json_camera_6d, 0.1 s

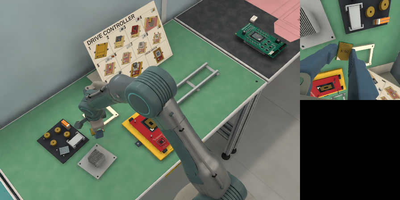R -228 108 1415, -10 39 91, -36 -87 33, 36. Base. Camera 1273, 1 -60 -80
{"arm": {"position": [-0.228, 0.108, 1.415], "rotation": [-0.926, 0.302, -0.226, -0.365, -0.869, 0.335], "gripper": 0.036}, "base": [0.000, 0.000, 0.000]}

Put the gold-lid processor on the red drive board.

{"arm": {"position": [-0.172, 0.097, 1.422], "rotation": [-0.994, 0.097, -0.050, -0.109, -0.907, 0.406], "gripper": 0.030}, "base": [0.000, 0.000, 0.000]}
